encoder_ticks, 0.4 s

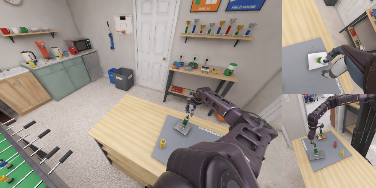R joints -55 66 54 75 75 -71 10, 213 -626 216, -31 28 -91, 66 -62 -42, 39, tips 12 13 104, 20 65 105, 5 66 105, -8 34 56, -18 33 50. Torso joints 894. Base. Head -42 38. Camera 114 -63 752, 58 -52 -62, -67 -74 0
1425,2799,2663,2905,2902,1236,2162,39,12,13,104,20,65,105,5,66,105,-8,34,56,-18,33,50,894,0,0,2048,1571,2483

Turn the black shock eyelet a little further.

1352,2745,2814,3061,2877,1126,2230,40,12,13,104,20,65,105,5,66,105,-8,34,56,-18,33,50,894,0,0,2048,1571,2483
